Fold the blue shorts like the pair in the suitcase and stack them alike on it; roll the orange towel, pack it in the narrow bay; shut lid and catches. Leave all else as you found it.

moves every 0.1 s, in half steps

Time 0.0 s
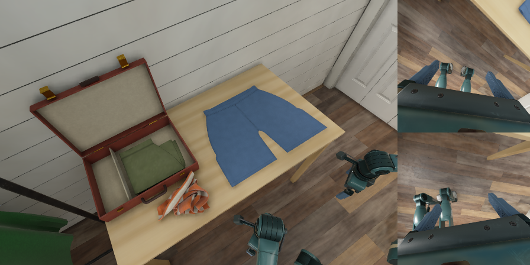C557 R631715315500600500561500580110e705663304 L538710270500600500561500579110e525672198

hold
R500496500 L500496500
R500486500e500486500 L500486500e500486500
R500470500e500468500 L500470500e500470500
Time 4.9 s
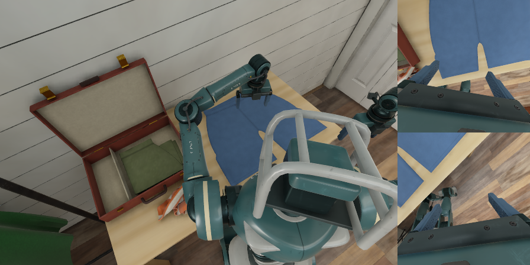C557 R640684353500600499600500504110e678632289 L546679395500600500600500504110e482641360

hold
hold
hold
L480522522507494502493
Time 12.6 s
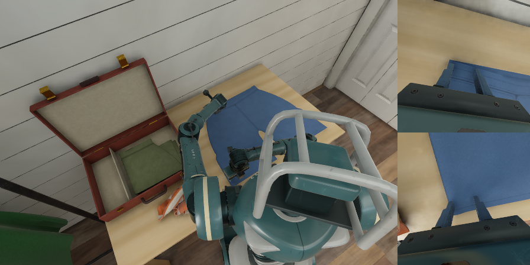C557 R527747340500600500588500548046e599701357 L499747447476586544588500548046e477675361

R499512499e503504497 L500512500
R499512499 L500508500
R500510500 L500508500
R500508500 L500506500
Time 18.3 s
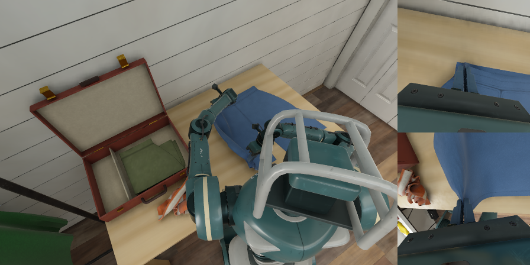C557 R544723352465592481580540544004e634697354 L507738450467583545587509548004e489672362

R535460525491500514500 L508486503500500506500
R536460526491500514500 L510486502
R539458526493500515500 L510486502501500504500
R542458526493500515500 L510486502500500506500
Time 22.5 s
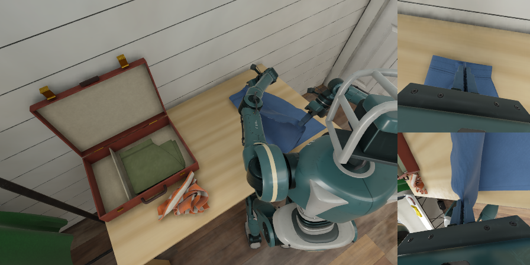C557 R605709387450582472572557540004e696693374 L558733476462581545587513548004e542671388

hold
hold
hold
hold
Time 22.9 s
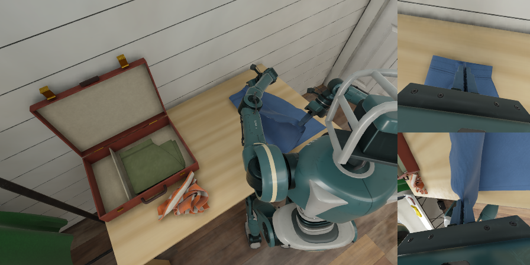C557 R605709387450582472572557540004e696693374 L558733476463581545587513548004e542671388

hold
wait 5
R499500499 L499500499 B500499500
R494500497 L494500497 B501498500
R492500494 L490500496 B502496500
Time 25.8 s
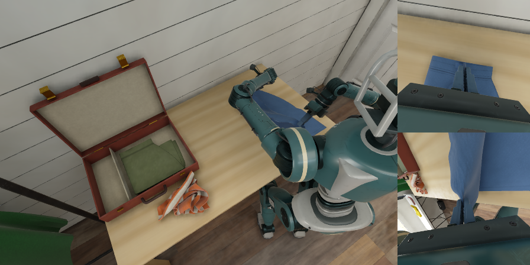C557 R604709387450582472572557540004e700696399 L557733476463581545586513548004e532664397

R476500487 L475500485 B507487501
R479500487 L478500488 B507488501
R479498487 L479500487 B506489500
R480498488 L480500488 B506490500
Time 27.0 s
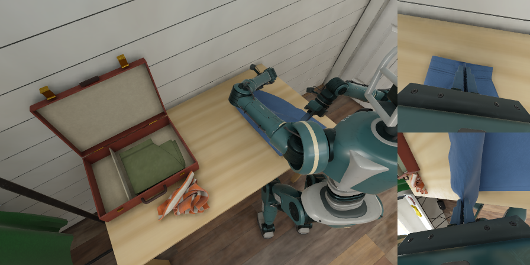C557 R605709387450582472572557540004e700696407 L557733477462581545586513549004e533663398

R500500500
hold
L500500500
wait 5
R520504512496500507500 L504500501496500507500
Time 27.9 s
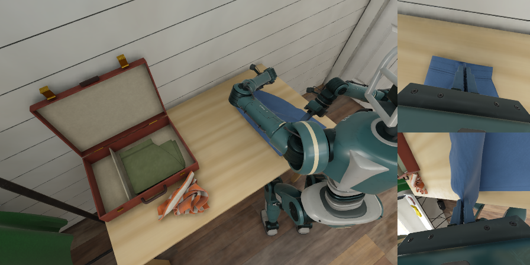C557 R605709388450582472571557540004e700696407 L557733477462581544586514549004e533663398

R538510522491500517500 L508500506491500514500
R550514526490502521500 L513502507491500517500
R546516525488502520500 L511502506491500517500
R542516523490500518500 L507504504490502518500
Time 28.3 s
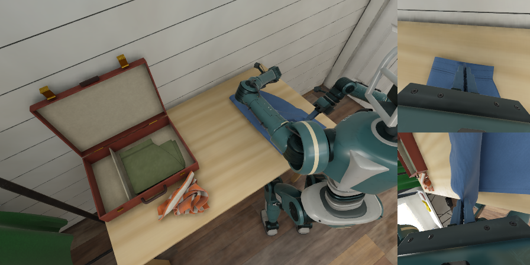C557 R614712393439572466563570534004e714702399 L559734478453579539584527547004e540663402

R541518522490500518500 L507504504490502518500
R542520521490500518500 L508504506491500517500
R539520521488500520500 L507504504491500517500
R535520519488500520500 L507504504491500517500
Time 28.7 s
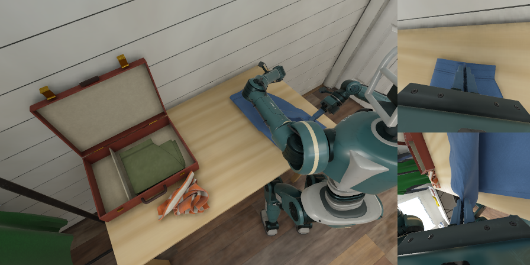C557 R623716397429559461552581529004e725707390 L561735479443575534580541544004e548665405

R534522518490502518500 L507506504491500517500
R532526516494500511500 L507506504493500515500
R532528516497500506500 L507508504494502511500
R531530515497500503500 L507508504496500510500
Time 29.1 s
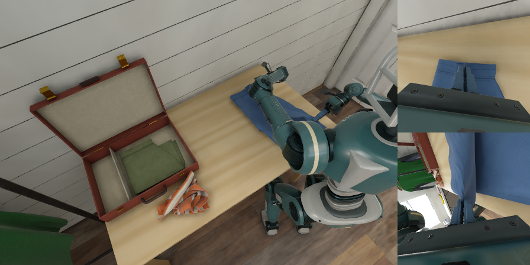C557 R630721401425552459545586525004e731709383 L562736480436571531576550541004e556667407

R531532515 L507508504496500507500
R531536515499500501500 L507510504496500507500
R529536513499500501500 L507512504497500508500
R525538512497500503500 L507514504496500510500
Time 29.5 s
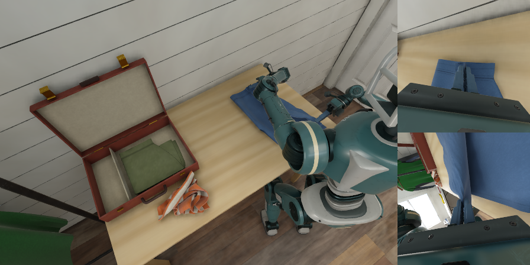C557 R636729404424550458544587524004e734710378 L564739481432568529573556540004e561670408

R525540512 L504514504496500510500
R524542510500500503500 L504516504494500508500
R524542510500500503500 L506514503494500508500
R521544507 L506516503494500508500
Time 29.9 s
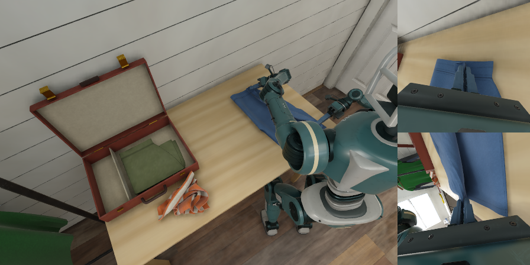C557 R641737406423548458542588523004e735711375 L565742481428565526569562538004e569674409

R518542507499500501500 L504514501497502508500
R510528504 L503510500
hold
hold
hold
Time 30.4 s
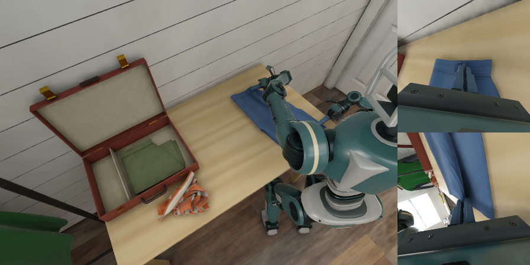C557 R642742407423547458541588523004e735713374 L565744482426563526567564537004e572677408

hold
hold
R501498501
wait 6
R504500501500500500506 L501500501500498500510
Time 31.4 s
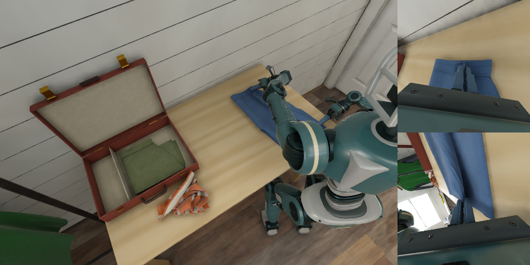C557 R643742407423547458542588523004e735713374 L565744482427563526567564537004e572677408

R507500504500500500516 L503500503500498500516
R510498504501500499500 L504498501
R507494504501500499513 L504498501499502501512
R506494503500500497500 L503496503
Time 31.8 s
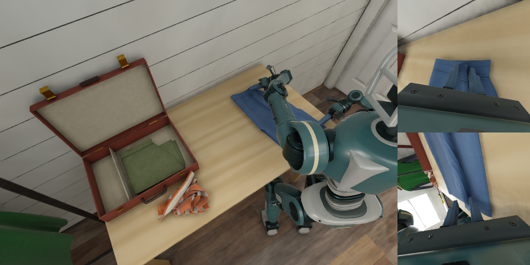C557 R644741408423548458542588523029e736712374 L566743482426563525567564537029e574677408

R506494503500500497511 L504496501500500500511
R504492501 L504496501
R503492503503500497503 L506494503500500497503
R503492503509500486500 L508494503504500490500
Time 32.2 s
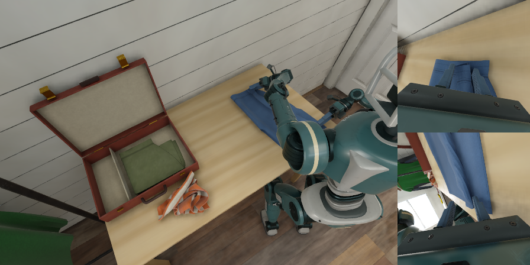C557 R645740408424550459544587524042e736711374 L567742483427563525568564537042e574677408

R504492504516500473500 L511494503509498480500
R503488506518500466500 L510490502510498476500
R501486507518500466503 L513486502510500473503
R501482510516498468500 L514482500510500473500
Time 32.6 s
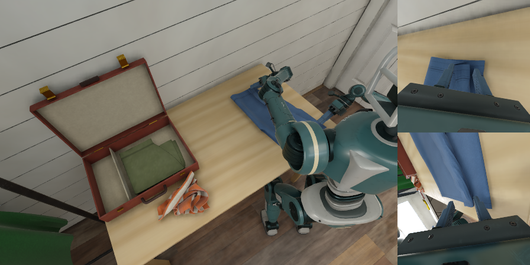C557 R646738409437570466561572533045e737706379 L569740483437572529576550541045e566672409

R501478510518498469500 L516478499509500475500
R501472513518500469500 L517474497509498475500
R501470513518500466500 L518470496510498473503
R500466514518500466500 L520468495512498475500
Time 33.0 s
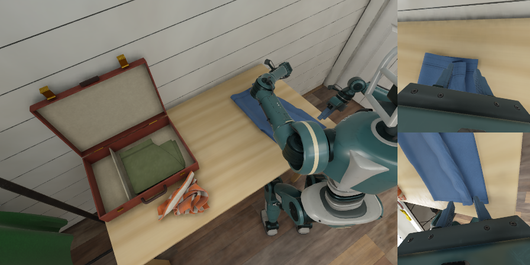C557 R646732412456586475576550542045e734701388 L573735482451580534584531545048e556666408

R498462516519500468504 L520464495510500476500
R500458517519500468500 L523462495509500475500
R501456518519500468505e461456552 L523458495509498475500
R500454517516500468500e459442553 L523458492509498475500
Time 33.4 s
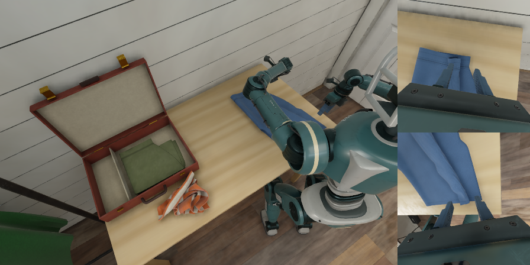C557 R646724415478597488585525547050e726693399 L578727481466585540587512547048e547661405

R500456517516500471500e461434549 L523458492510500476503
R500470511512500480500e474456531 L514472495507500485500
Re488484511
R500500500 L501500501
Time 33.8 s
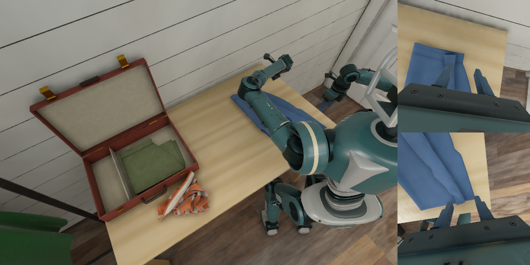C557 R646718418493600497587508548050e721684405 L581721480476586544588500548051e542659403

hold
hold
hold
hold
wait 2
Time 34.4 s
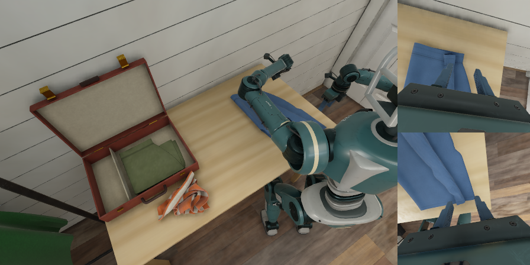C557 R646718418492600496587508548050e721684405 L581721480476586544588500548051e542659403

R485506495500484500504e493482510 L493504490499486496504
R470512490500468500508e481478515 L486510480499470490508
R465514487501460499500e473490515 L482512476497464486500
R465514487503460500505e467500512 L482512476497464486504
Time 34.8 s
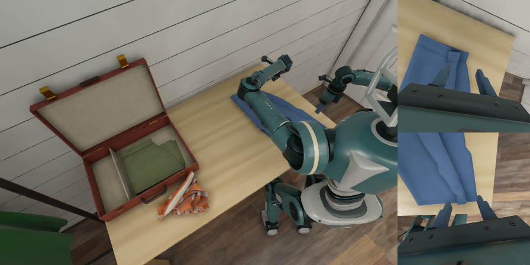C557 R641720416494600495577508563058e717682408 L578722477474588539578496562059e541660403

R465514487503462500500 L483510477497464489500
R466514488503462500504 L485510479497464489504
R469514488503462500500 L485512479497464489500
R470516490503460500504 L488514479497464489505
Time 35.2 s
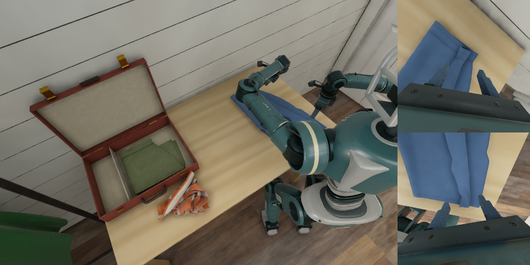C557 R634723413495600496556507582067e710682410 L575724472473591530559491580067e539661402

R470514490503460500500 L488512479499466487500
R472514488501462499504 L489512480497466486504
R473514490501462499500 L488514481496464487500
R475516491503462500504 L489514483497464489504
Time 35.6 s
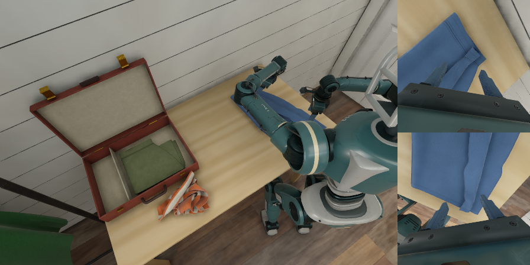C557 R628726411497600495530505595075e704683411 L573727468475594521535488593076e537663401

R476516492503462500500 L489514483499466487500
R478516491503462500505 L490514481499466487504
R478516491503460500500 L490514484497464489500
R479516493503460500504 L492514486497464489505
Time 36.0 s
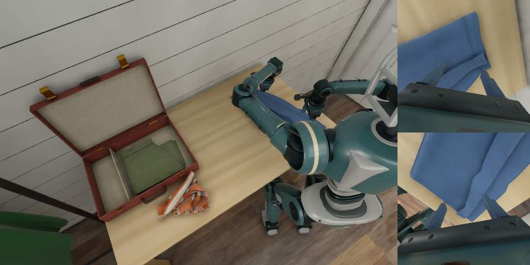C557 R623729409498600497502503600084e699684412 L570730464479597514509488599084e535666399

R480514494503462500500 L493516487496464487500
R483514494503462500504 L493516487499466487504
R486516494501462499500 L495514489499466487500
R487516496501462499504 L496514490497464489504
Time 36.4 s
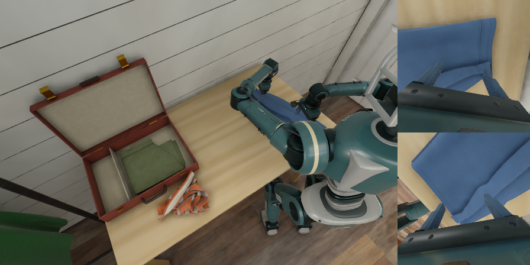C557 R620733408499600498474502597092e695684412 L569733462485599508482490598093e533668398

R489516497503460500500 L497516491497464489500
R489516497503460500505 L497516491499466487504
R492516497503462500500 L497516491499466487500
R493516498503462500504 L499516493496464487505
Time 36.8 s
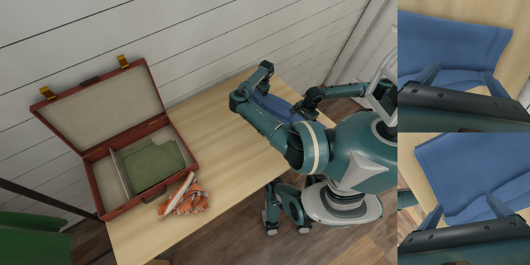C557 R617736408500600499448501585101e692684412 L568736460492600503457494590101e531671396

R496516499503462500500 L501516496496464487500
R497516500500464500500 L500516497497468489500
R500516500500476500500 L499516499499480493500
R500518500 L499516499500492497500
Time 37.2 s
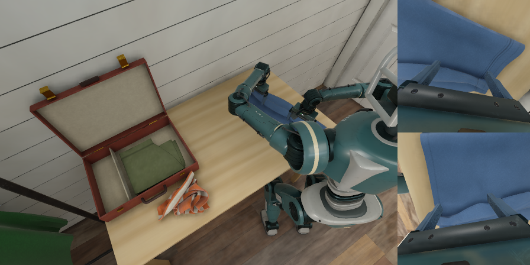C557 R617740407500600500429500570105e691684412 L568740459500600499438500578106e531673395

R500518500 L499518499
R500518500 L499518499
R500518500 L497518500
R500518500 L499520499
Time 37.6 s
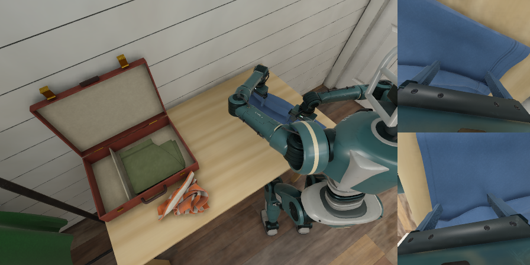C557 R617743407500600500428500570105e691686412 L568743459500600500437500578106e531675395

R500518500 L499522499
R500518500 L499520499
R500518500 L499520501
R500516500 L500520500
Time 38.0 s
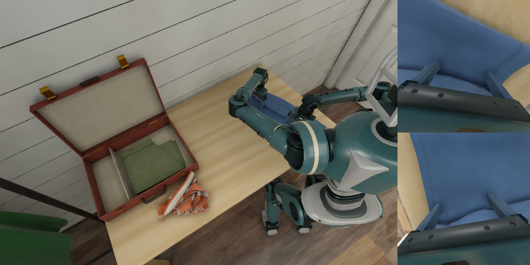C557 R617747407500600500428500570105e691688411 L568748459500600500437500578106e531677395

R500510500
R500504500 L500504500
hold
hold
hold
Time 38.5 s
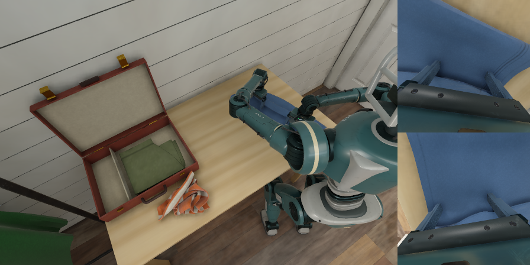C557 R617749407500600500428500570105e691689411 L568749459500600500437500578106e532678395

R500496500 L501498499
R504494501 L503494500
R511494506 L508494506
R518498510 L515498510
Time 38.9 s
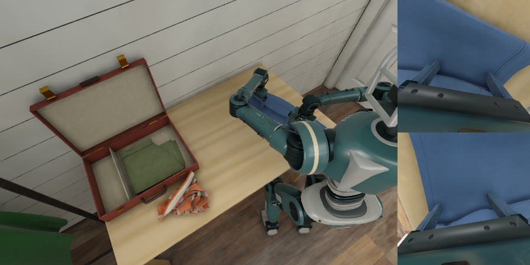C557 R618748408500600500428500570105e692688411 L569749459500600500437500578106e532677395

R521500513 L518500510
R522500512 L518500510
R521500510 L517498512
R521500513 L517500512
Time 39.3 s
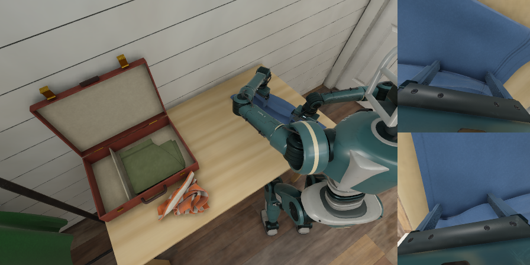C557 R623748411500600500428500570105e697687411 L573748462500600500437500578106e536678398

R521500513 L518500510
R522500512 L518500510
R522500512 L517500512
R521500513 L517500512
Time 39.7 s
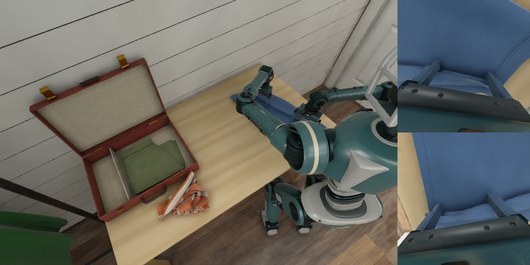C557 R628748413500600500428500570105e702687410 L576749464500600500437500578106e540678400

R521500513 L518500510
R522500512 L518500510
R522500512e518492499 L518500510
R521500510e517488500 L517500509
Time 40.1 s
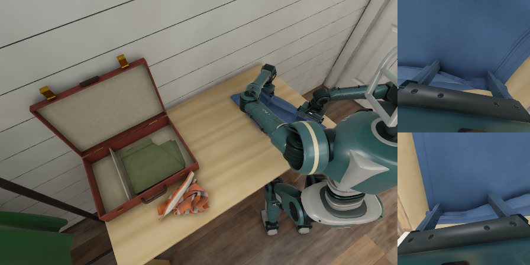C557 R632748416500600500428500570105e706686410 L580749466500600500437500578106e544678402

R513500507e511492500 L508500506
hold
hold
L500500500
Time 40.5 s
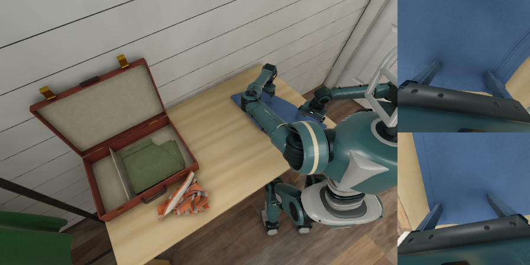C557 R633747416500600500428500570105e707685410 L581749467500600500437500578106e545678402

hold
hold
hold
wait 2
R513500504 L505500511500502500500
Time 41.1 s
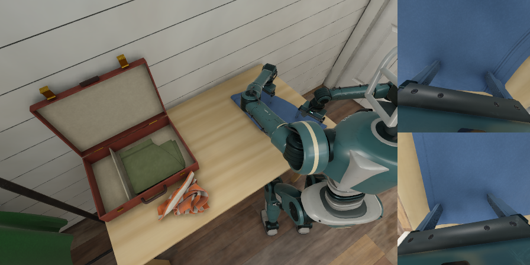C557 R633748416500600500428500570105e707685410 L581749467500600500437500578106e545678402

R522500509 L511500523
R527500510 L515498527500504500500
R522500509 L515498524500504500500
R522500509 L514500523500504500500
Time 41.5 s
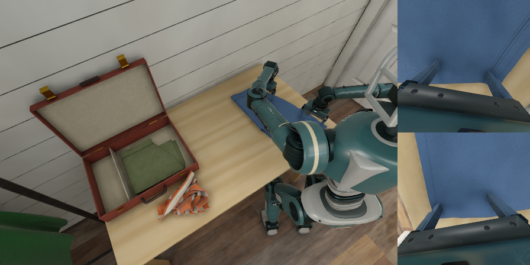C557 R638748418500600500428500570105e712684409 L584748472500600499439501580106e553678405

R521500510 L514500520500504500500
R521500510 L514500517501504499500
R520500509 L512500516503504500500
R518500507 L510500513501504501500
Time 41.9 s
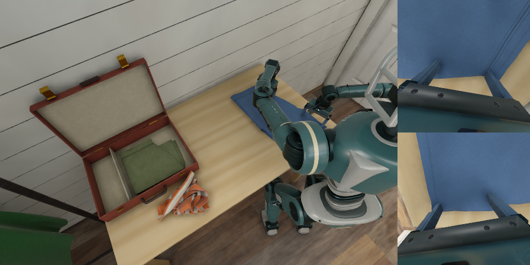C557 R643748420500600500428500570105e716684408 L587749476500600500442500581106e559678407

R517500509 L511500512500504500500
R515500507 L510500510500504500500
R514500509 L508500509500504500500
R513496507 L508496506
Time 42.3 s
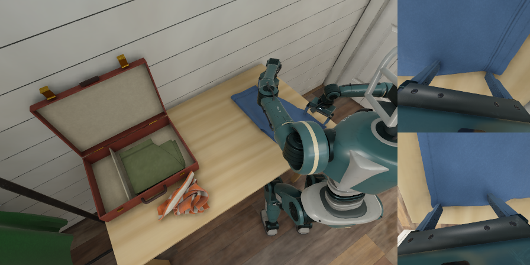C557 R646747422500600500428500570105e718683407 L588748478500600500444500583106e565678408

R514490509 L508490503
R513484507 L508482500
R513478507 L510478499
R508474506501500499500 L506474497
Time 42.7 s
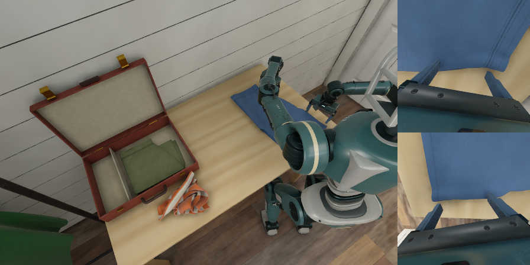C557 R648744423500600500428500570105e721681406 L590745478500600500444500583106e565677408

R506472506501500499497 L506472494500500500497
R501472504500504500500 L503472492500502500500
R500472506500510500497 L502472487
R497470506500512500500 L500470480500504500500
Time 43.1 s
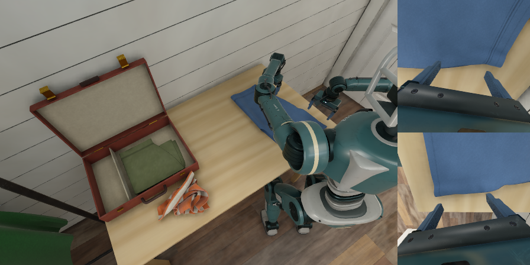C557 R649738425500600500432500573101e721678407 L591739475500600500445500584103e561674408

R496468507500512500500 L496468473500504500496
R494466508500512500500 L494466465
R496466510500512500496 L491466459499502499500
R494464508500512500500 L490462452499504499500
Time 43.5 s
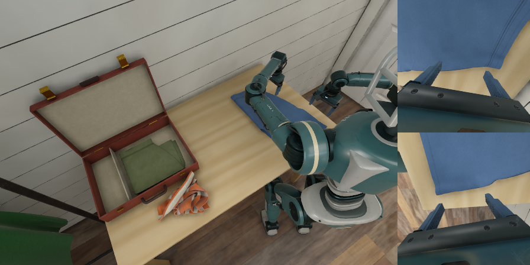C557 R648731426500600500438500579097e721676408 L590731468500600500447500585099e550671405

R494462511500512500500 L487460446500504500496
R493458513500510500500 L486458439499504501500
R493458515500510500495 L483458433
R491456514500512500500e489474508 L481454429499504499500
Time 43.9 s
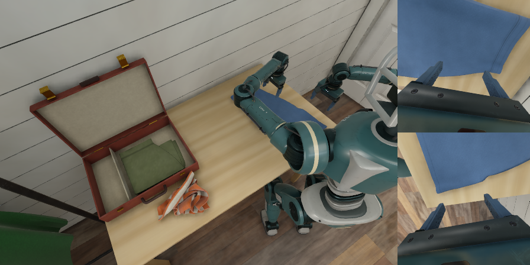C557 R646722429500600500445500583092e719672409 L586722454500600501449499586095e537667400

R491454517500512500500e489472508 L480452425499504499496
R491452517500512500500e486474508 L476450420
R491454517500510500500e487478507 L477454422497502500500
R496470510500506500500e489482505 L485470450
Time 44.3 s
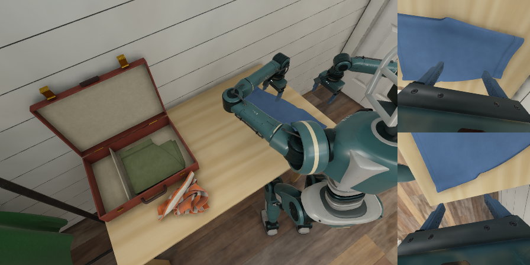C557 R644712432500600501451499587092e716666411 L581712439500600500451500587091e524663392

R497490503 L495490480
hold
L501500501
hold
hold
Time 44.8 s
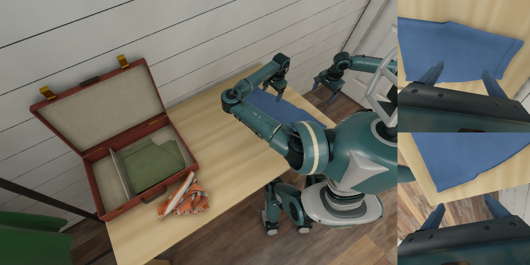C557 R644712432500600500452500588092e716665411 L581712438500600500451500587091e523662391

R500502500
hold
hold
hold
R476526512 L490526479
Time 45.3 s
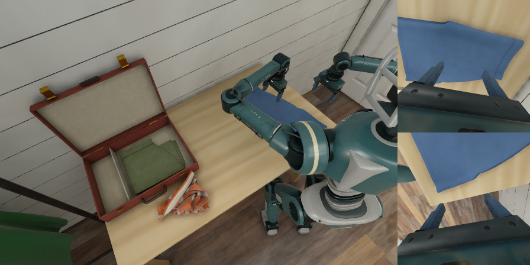C557 R644712433500600500452499588092e716666411 L581712437500600500451500587091e523662391

R453554523 L482552459500500500503
R442566526 L477564450
R447560526500500500503 L481560452
R451556525 L482556453e471512467
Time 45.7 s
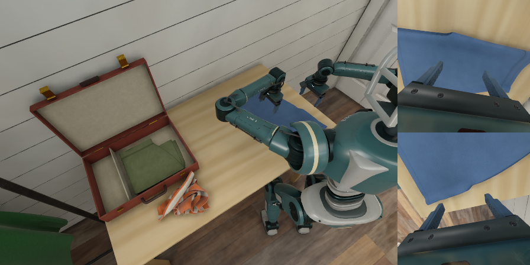C557 R633725438500600500452500588095e705671414 L577725427500600500451500587094e517667384

R453554523500498500500 L482554459500500500503e477512470
R457550522 L484550463500498500500
R464546518503500500504 L488546467
R470544515 L489544472
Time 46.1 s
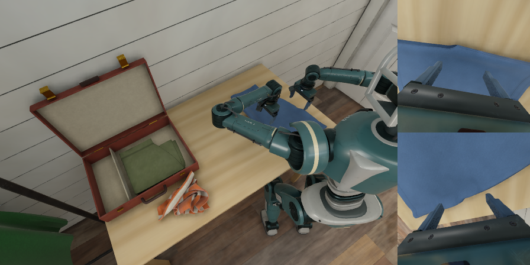C557 R624736442500600500451500587099e694676414 L574735419500600500451500587097e512670378

R476538512500498500500 L490540479500500500504
R483534508 L493536484
R490532504 L496532490
R494526503 L499528496
